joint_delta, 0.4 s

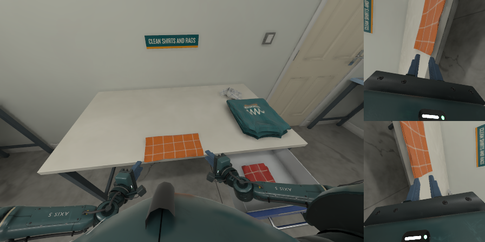R joints 22 58 -79 118 -48 -46 20, 416 -177 848, 89 29 -36, 38 0 93, 24. L joints 46 53 -111 120 -46 -64 29, 398 153 847, 89 -27 -36, -38 -2 -92, 24. Torso joints 447. Base. Head -7 43. Camera 111 -10 1380, 73 -9 -68, -12 -99 0

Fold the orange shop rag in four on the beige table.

R499507501511503497497500 L500505501509499497496500 E499500
